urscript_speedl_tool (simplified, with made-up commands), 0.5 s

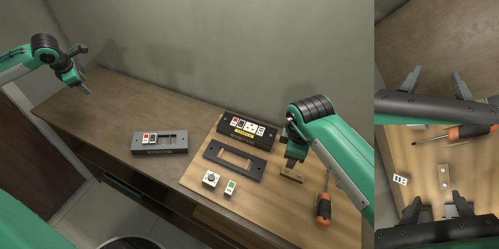R 297 528 324, 21 97 10, -45 19 -87, 63. L -439 489 653, 7 94 34, 43 28 -86, 61. Base. Camera 635, -3 76 65, 100 4 0

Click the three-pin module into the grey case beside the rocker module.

right: speedl(in_tool([0.232, -0.041, 0.066, -0.33, 0.32, 0.20]), a=5)
right: rq_move(109)
left: speedl(in_tool([0.001, 0.000, 0.000, 0.00, 0.00, 0.00]), a=5)
left: rq_move(114)
set_base([0.000, 0.000, 0.000])
